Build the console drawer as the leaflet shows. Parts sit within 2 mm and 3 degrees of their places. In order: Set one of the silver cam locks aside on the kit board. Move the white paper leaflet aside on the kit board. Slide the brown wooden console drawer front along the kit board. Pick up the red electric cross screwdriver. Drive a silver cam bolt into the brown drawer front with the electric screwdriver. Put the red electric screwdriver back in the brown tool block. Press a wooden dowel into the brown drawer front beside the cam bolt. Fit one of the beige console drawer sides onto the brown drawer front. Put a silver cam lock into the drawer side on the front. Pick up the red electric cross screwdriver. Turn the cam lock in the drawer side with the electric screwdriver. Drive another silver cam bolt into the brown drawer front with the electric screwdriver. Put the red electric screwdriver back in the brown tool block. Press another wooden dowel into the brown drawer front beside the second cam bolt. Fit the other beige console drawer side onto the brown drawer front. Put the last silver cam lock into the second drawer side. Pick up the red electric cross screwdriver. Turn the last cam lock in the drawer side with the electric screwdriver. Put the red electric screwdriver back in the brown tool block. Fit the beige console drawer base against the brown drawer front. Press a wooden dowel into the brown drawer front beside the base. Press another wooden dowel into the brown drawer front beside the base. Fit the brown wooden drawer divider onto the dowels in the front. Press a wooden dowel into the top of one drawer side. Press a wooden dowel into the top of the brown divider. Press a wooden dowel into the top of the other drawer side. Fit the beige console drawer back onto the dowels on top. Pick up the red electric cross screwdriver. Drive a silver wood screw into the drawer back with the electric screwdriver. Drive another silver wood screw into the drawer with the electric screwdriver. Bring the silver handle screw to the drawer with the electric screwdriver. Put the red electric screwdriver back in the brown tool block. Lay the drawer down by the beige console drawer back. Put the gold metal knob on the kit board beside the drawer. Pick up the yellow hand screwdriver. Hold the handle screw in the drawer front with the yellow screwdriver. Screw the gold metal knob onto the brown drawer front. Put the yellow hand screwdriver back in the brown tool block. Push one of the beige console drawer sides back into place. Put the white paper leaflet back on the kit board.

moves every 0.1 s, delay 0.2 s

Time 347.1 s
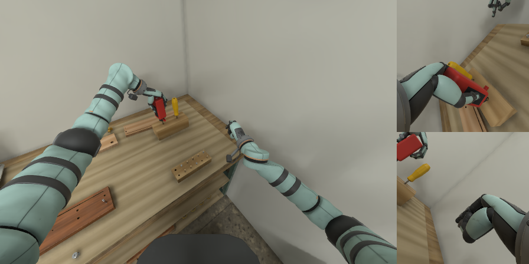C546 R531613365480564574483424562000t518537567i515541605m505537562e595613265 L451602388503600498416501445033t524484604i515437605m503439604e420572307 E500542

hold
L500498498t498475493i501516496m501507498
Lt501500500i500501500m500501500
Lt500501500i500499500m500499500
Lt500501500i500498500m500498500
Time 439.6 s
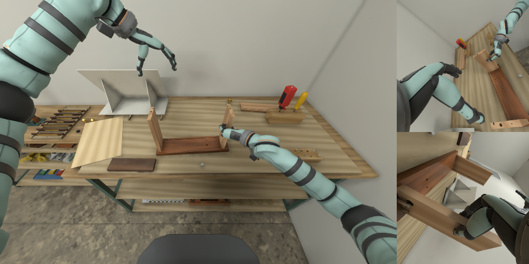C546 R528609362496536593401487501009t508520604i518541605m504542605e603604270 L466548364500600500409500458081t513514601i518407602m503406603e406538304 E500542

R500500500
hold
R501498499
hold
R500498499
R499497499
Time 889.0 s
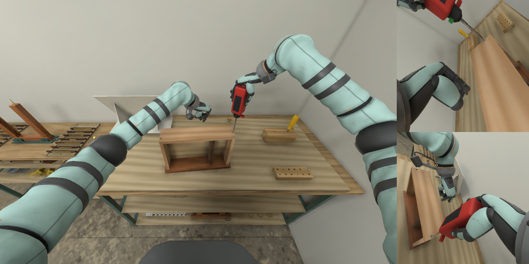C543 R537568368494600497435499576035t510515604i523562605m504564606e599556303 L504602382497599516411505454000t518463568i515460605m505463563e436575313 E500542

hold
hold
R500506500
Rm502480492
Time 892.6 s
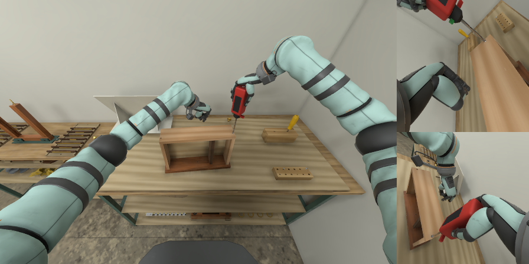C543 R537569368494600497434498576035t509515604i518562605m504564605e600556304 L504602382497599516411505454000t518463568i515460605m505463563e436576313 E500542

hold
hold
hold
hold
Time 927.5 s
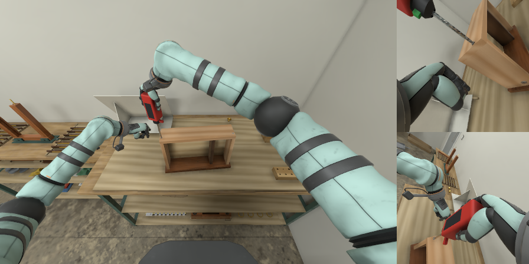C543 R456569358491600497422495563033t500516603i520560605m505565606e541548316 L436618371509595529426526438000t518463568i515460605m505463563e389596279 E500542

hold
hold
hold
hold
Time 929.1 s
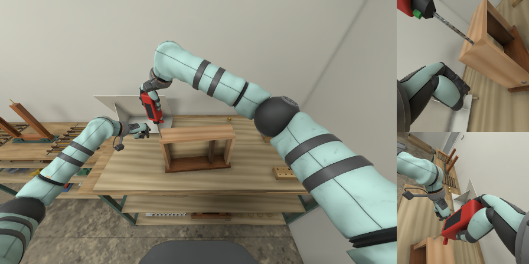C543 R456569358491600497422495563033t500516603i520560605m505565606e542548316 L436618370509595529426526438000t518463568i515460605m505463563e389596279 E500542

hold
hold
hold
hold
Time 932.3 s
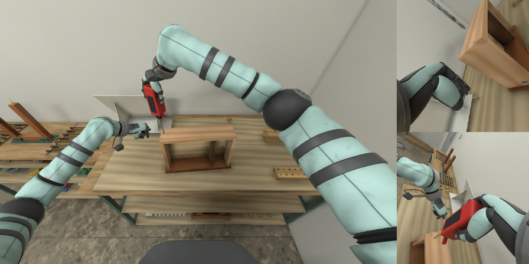C543 R462561356492600498424495565034t502516603i520560605m505564606e549544315 L437618370509595529426526438000t518463568i515460605m505463563e389596277 E500542

R545505487t514547477
R544505486499501500500
R544504486499502500500
R545504486499502499500
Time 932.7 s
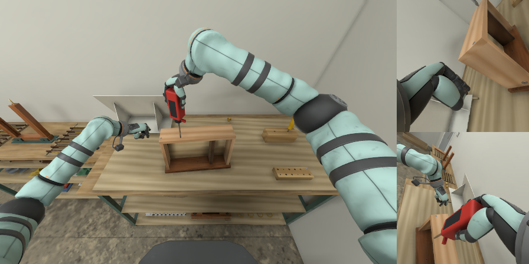C543 R481563351491600498425495566034t502516603i520560605m505565606e568548315 L436618370509595529426526438000t518463568i515460605m505463563e388596277 E500542

R546505486499502499500
R546505486
R546504486500502500500
R545505487e538510477
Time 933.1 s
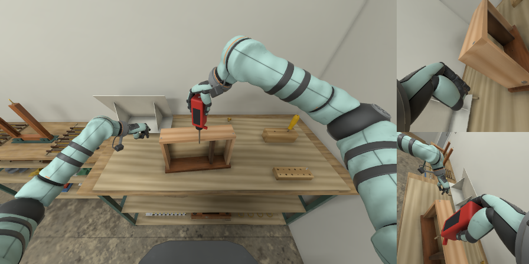C543 R502567345491600498428495569033t499517602i521560605m504565606e592551308 L436618370509595529426526438000t518463568i515460605m505463563e388596278 E500542

R544505487499502500500
R544504487
R545504487499502500500
R545506489
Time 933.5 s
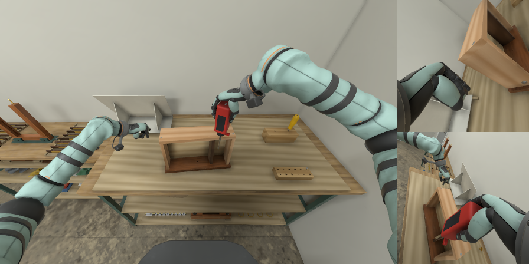C543 R521569340490599498430494571033t499517602i521560605m504565606e608554296 L436618370509595529426526438000t518463568i515460605m505463563e388596278 E500542

R545506491499502499500
R546507493
R547509495500502500500
R548511499500502500500e519504464
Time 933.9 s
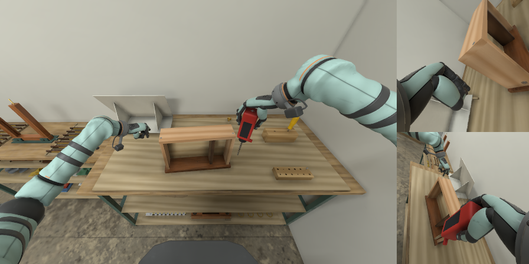C543 R541572336490600498432495573033t499517602i521560604m504565606e621554280 L436618370509595529426526438000t518463568i515460605m505463563e388596278 E500542

R550513502500502500500
R550514504500502499500
R549515506500502499500
R548515508500502499500
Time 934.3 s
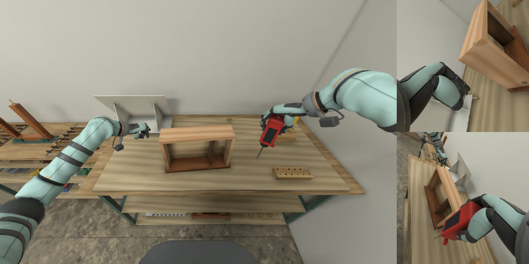C543 R562579336489599498434494575033t498517602i521560604m504565606e629555264 L436618370509595529426526438000t518463568i515460605m505463563e388596278 E500542

R547515509500503500500
R548515510
R548516509500502499500
R547516509500503499500
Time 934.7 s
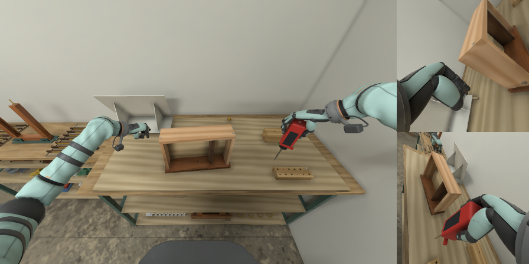C543 R581585340489599498437494577033t498517602i521560604m504565606e630556258 L436618370509595529426526438000t518463568i515460605m505463563e388596278 E500542

R547515509
R547515509500502499500
R547515509500502499500
R546515509500502499500
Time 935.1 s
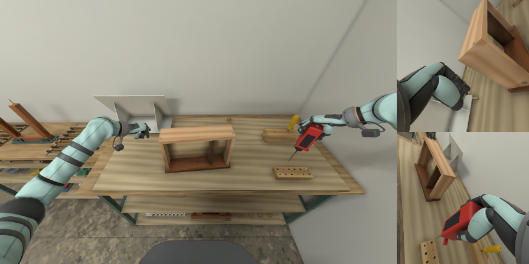C543 R605594345489599498439495579033t498517602i521560604m504565606e630562257 L436618370509595529426526438000t518463568i515460605m505463563e388596278 E500542

R546515509500503499500
R544514509
R539512509500502499500
R529509507
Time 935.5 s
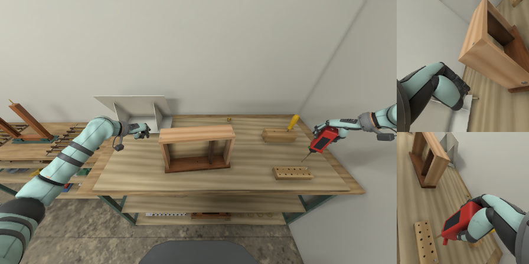C543 R624601349489599498442495581033t498517602i521560604m504565606e628566262 L436618370509595529426526438000t518463568i515460605m505463563e388596278 E500542

R519505504500501499500
R508500501
R501497500
R498497499
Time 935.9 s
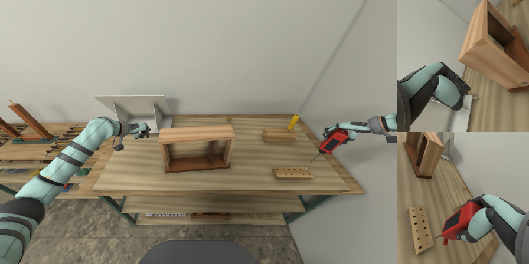C543 R639607352489599498443495582033t498517602i521559604m504565606e624568271 L436618370509595529426526438000t518463568i515460605m505463563e388596277 E500542

hold
hold
R499500499t518540484i496477492m500479493
R498506499t517535488i496480494m500481494
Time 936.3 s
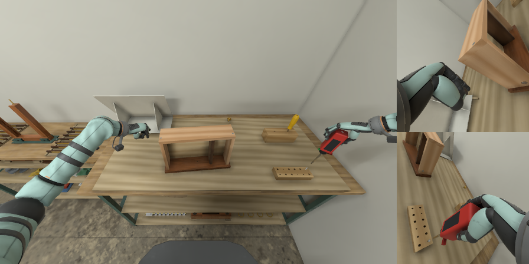C543 R639607352489599498443495582033t498517602i521559604m504565606e624568272 L436618370509595529426526438000t518463568i515460605m505463563e388596278 E500542

R498510499t516532490i496482495m500483494
R499510498t512530491i497483495m500484495
R499510498t508528492i498484495m500486495
R498510498t505527493i498484496m501487496
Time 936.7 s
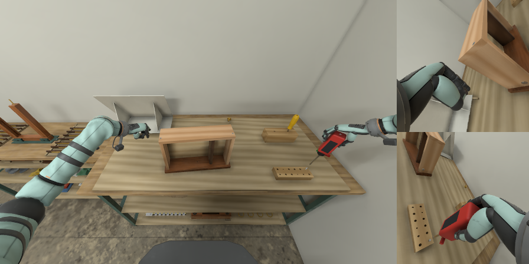C543 R639610352489599498443495582035t504515604i519562605m504564606e624570272 L436618370509595529426526438000t518463568i515460605m505463563e388596278 E500542

R498507498t504526493i499485496
Rt503526494
Rt503525494i499486497m501488497
hold
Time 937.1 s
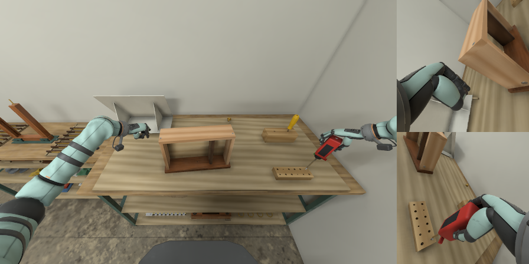C543 R639616352489599498443495582036t505515604i518562605m504564606e623572272 L436618370509595529426526438000t518463568i515460605m505463563e388596278 E500542

Rt504524494i498488497
Rt505524495
Rt505523495i499488497
R497497499m500488496
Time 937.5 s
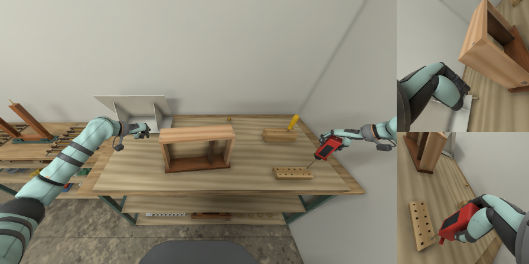C543 R639616352490599498443495582035t502515603i519561605m505564606e623572272 L436618370509595529426526438000t518463568i515460605m505463563e388596278 E500542

hold
R498497499
hold
R498497499
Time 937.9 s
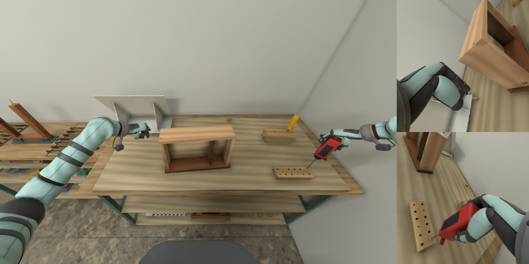C543 R638616352490599498443495582035t500515603i519561605m505564606e623572272 L436618370509595529426526438000t518463568i515460605m505463563e388596278 E500542

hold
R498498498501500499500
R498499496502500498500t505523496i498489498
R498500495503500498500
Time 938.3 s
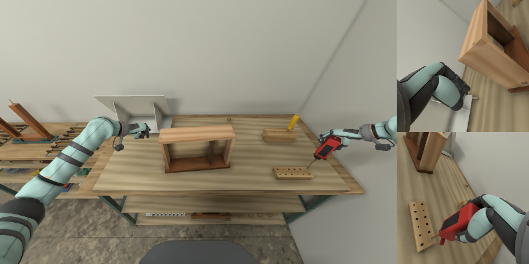C543 R638616352490599499443495582035t500515603i519561605m505564606e623573271 L436618370509595529426526438000t518463568i515460605m505463563e388596278 E500542

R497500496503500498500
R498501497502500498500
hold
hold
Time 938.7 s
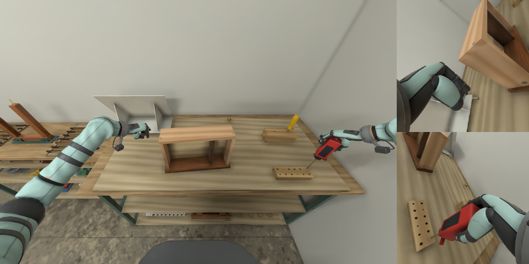C543 R638616352493600502443494582035t499515603i519560605m505564606e625573268 L436618370509595529426526438000t518463568i515460605m505463563e388596278 E500542

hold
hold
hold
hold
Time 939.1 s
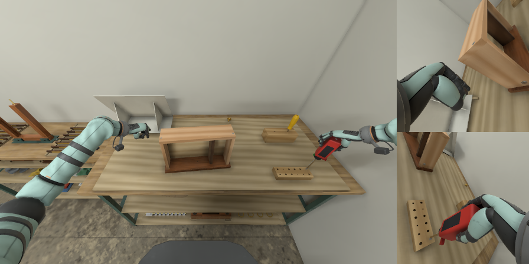C543 R638616352493600503443494582034t498515603i519560605m505564606e625573267 L436618370509595529426526438000t518463568i515460605m505463563e388596278 E500542

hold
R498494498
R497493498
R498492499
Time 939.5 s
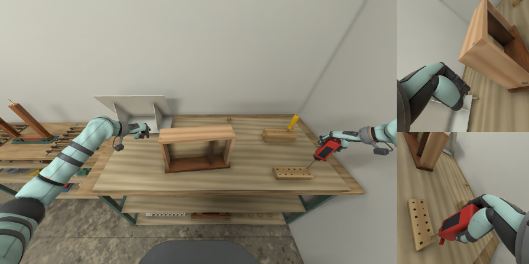C543 R638617351493600502443494582035t499515603i519560605m505564606e625574267 L436618370509595529426526438000t518463568i515460605m505463563e388596278 E500542

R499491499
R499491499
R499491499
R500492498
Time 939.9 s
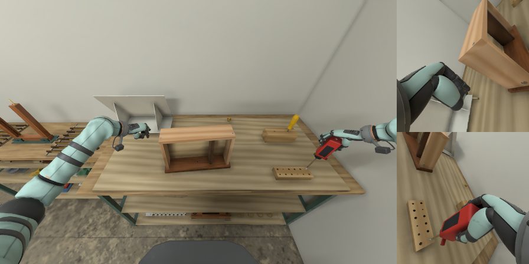C543 R638615351493600503443494582035t499515603i519560605m505564606e625573267 L436618370509595529426526438000t518463568i515460605m505463563e388596278 E500542

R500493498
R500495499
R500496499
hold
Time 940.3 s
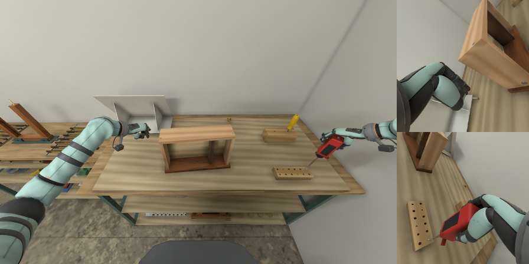C543 R638613351493600503443494582035t499515603i519560605m505564606e625572267 L436618370509595529426526438000t518463568i515460605m505463563e388596278 E500542

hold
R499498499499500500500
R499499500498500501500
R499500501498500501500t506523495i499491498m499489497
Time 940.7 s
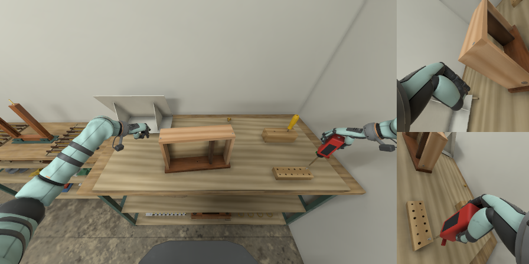C543 R638613351493600502443494582035t499515603i519560605m505564606e625572268 L436618370509595529426526438000t518463568i515460605m505463563e388596278 E500542

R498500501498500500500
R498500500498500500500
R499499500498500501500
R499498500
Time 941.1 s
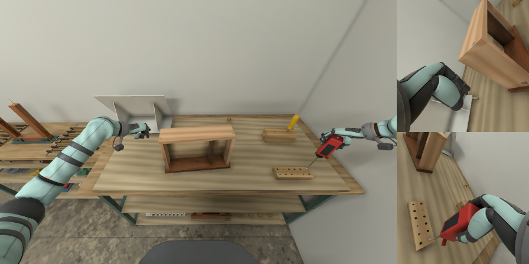C543 R638614352492600499443496582035t498515603i519560605m504564606e624572270 L436618370509595529426526438000t518463568i515460605m505463563e388596278 E500542

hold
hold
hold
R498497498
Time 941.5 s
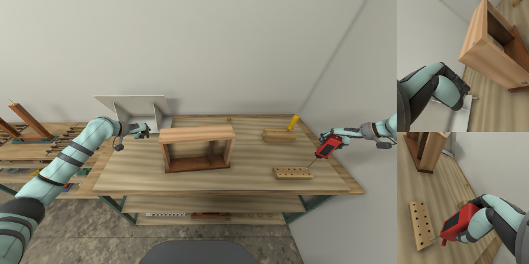C543 R638614352491600497443497582035t498515603i519560605m504564606e623572272 L436618370509595529426526438000t518463568i515460605m505463563e388596278 E500542

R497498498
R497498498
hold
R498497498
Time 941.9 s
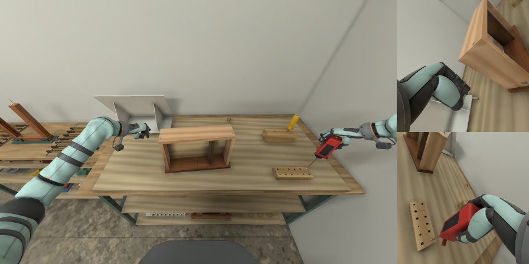C543 R638615352491600497443497582035t498515603i519560605m504564606e623572272 L436618370509595529426526438000t518463568i515460605m505463563e388596278 E500542

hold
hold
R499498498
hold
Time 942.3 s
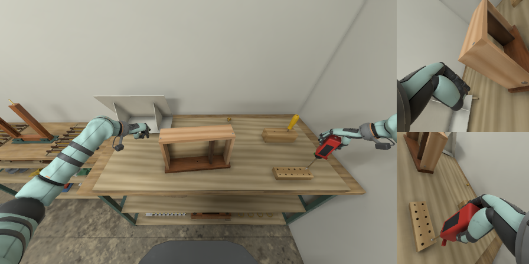C543 R638615352491600497443497582035t498515603i519560605m504564606e623572271 L436618370509595529426526438000t518463568i515460605m505463563e388596278 E500542

R498499499
hold
R498498499
R499499498
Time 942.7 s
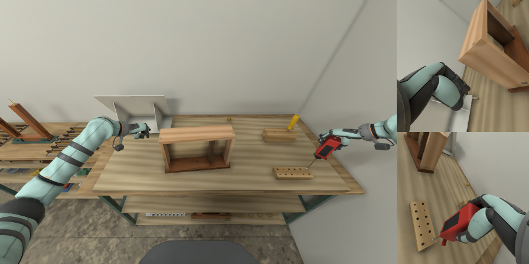C543 R638616352491600497443497582035t498515603i519560605m504564606e623572271 L436618370509595529426526438000t518463568i515460605m505463563e388596278 E500542

hold
R499499498
R499500499t508522496m500487496
hold
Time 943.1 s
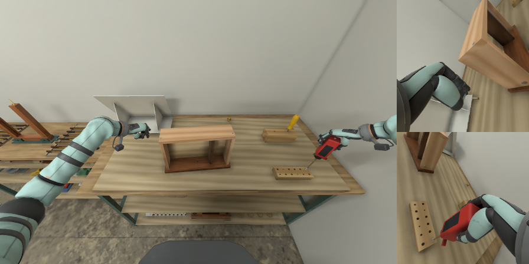C543 R638616352491600497443497582034t498515603i519560605m504564606e623573271 L436618370509595529426526438000t518463568i515460605m505463563e388596278 E500542

R499501499
hold
hold
hold
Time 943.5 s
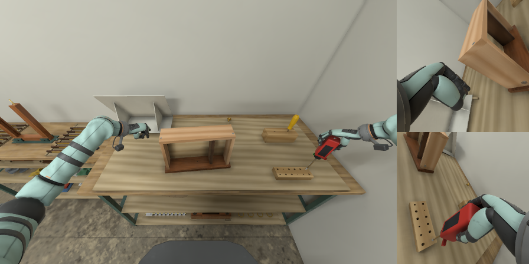C543 R638616352491600498443497582035t498515603i519560605m504564606e623573272 L436618370509595529426526438000t518463568i515460605m505463563e388596278 E500542

hold
hold
hold
hold
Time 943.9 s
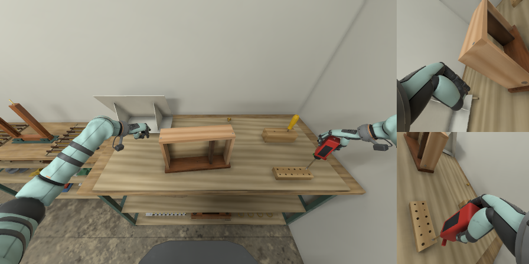C543 R638616352491600497443497582035t498515603i519560605m504564606e623573272 L436618370509595529426526438000t518463568i515460605m505463563e388596278 E500542

hold
hold
hold
hold
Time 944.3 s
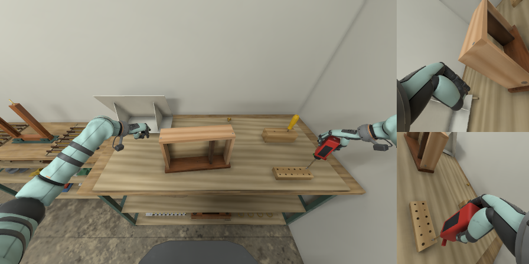C543 R638616352491600497443497582035t498515603i519560605m504564606e623573272 L436618370509595529426526438000t518463568i515460605m505463563e388596278 E500542

hold
hold
hold
hold
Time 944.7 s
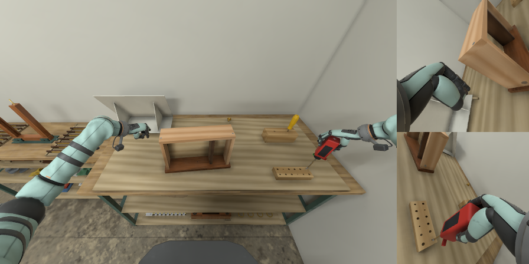C543 R638616352491600497443497582035t498515603i519560605m504564606e623573272 L436618370509595529426526438000t518463568i515460605m505463563e388596278 E500542

hold
hold
hold
hold
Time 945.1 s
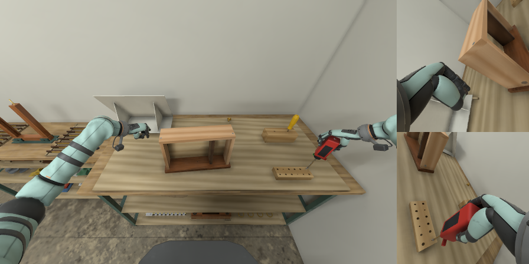C543 R638616352491600497443497582035t498515603i519560605m504564606e623573272 L436618370509595529426526438000t518463568i515460605m505463563e388596278 E500542

hold
R500498499
R500497499
R499496499
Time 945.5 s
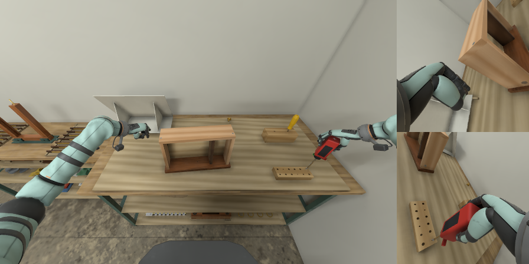C543 R638616352491600497443497582035t498515603i519560605m504564606e623573272 L436618370509595529426526438000t518463568i515460605m505463563e388596278 E500542

hold
R499495498
R499494498t505522495i500490497
R498494498
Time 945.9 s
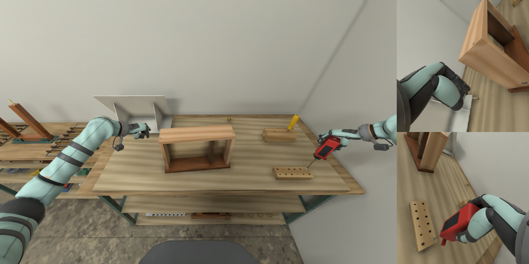C543 R638616352491600497443497582035t499515603i519560605m504564606e623573271 L436618370509595529426526438000t518463568i515460605m505463563e388596278 E500542

R498494499
R499493499
R499493499t508522496i498492498
R498492499
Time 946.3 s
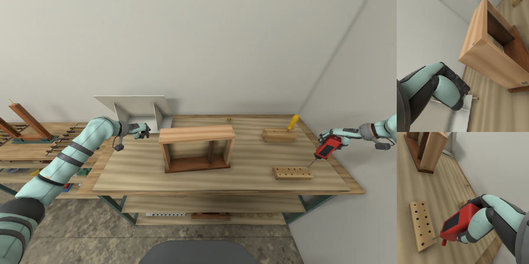C543 R638615352491600497443497582034t497515602i520559605m504564606e623572271 L436618370509595529426526438000t518463568i515460605m505463563e388596278 E500542

R498491498
R499490498
R499488499
R498486499
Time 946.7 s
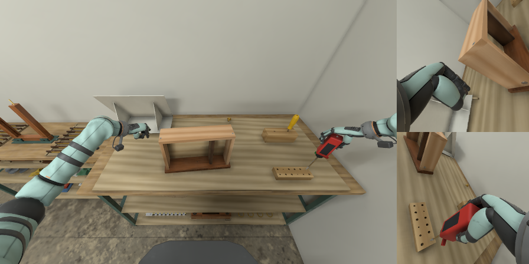C543 R638612352491600497443497582035t498515603i519560605m504564606e624571271 L436618370509595529426526438000t518463568i515460605m505463563e388596278 E500542

R498485499
R499484498
R499485498
R498486498
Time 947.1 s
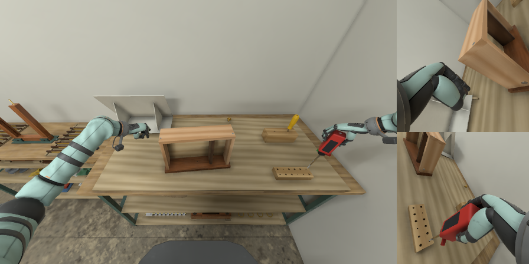C543 R638608352491600497443497582035t498515603i519560605m504564606e624569271 L436618370509595529426526438000t518463568i515460605m505463563e388596278 E500542

R498490499
R499494499
hold
hold
